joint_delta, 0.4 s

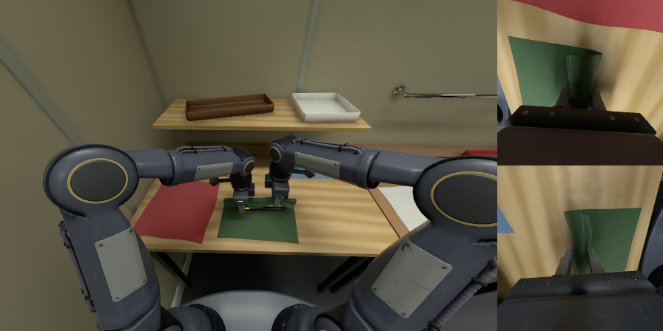R joints -15 22 12 99 -24 70 -51, 418 -98 57, 0 0 -100, -100 2 0, 29. L joints -25 33 9 97 -24 64 -45, 419 24 14, 0 0 -100, 100 -2 0, 30. Torso joints 309. Base. Head 0 42. Camera 56 0 549, 74 0 -67, 0 -100 0

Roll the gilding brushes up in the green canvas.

R503509498493498498497503 L500500500500500500500498 E500500
